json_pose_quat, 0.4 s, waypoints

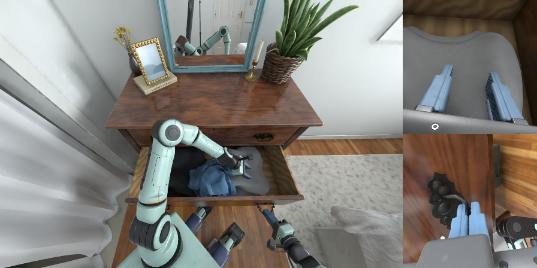R 313 -138 552, 41 73 -55, -39 -41 -83, 6. L 412 40 577, 40 -58 -71, -82 -57 0, 46. Head 44 55. Camera 48 51 1312, 41 40 -82, 70 -72 0
{"right": {"position": [0.313, -0.138, 0.552], "rotation": [0.465, -0.834, 0.281, -0.089], "gripper": 0.006}, "left": {"position": [0.412, 0.040, 0.577], "rotation": [0.178, 0.820, -0.426, 0.339], "gripper": 0.046}, "head": [0.769, 0.960]}

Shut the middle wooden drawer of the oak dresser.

{"right": {"position": [0.312, -0.142, 0.549], "rotation": [0.461, -0.834, 0.290, -0.088], "gripper": 0.000}, "left": {"position": [0.396, 0.056, 0.634], "rotation": [0.176, 0.823, -0.422, 0.337], "gripper": 0.072}}
